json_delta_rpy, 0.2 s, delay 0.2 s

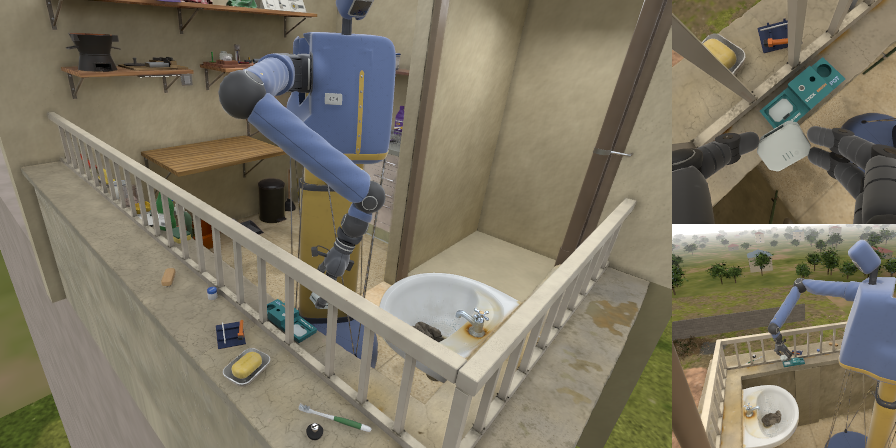R 710 -135 949, 3 -36 -93, -99 9 -7, 58, tips 0 -42 168, 15 36 163, -15 41 169. Base. Camera 1724 -235 1693, -89 12 -43, 11 99 5

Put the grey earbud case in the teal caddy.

{"arm": {"position": {"x": -0.1, "y": -3.4, "z": -23.6}, "rotation": {"roll": -3.6, "pitch": 4.1, "yaw": 2.9}, "grip": 0.37}}
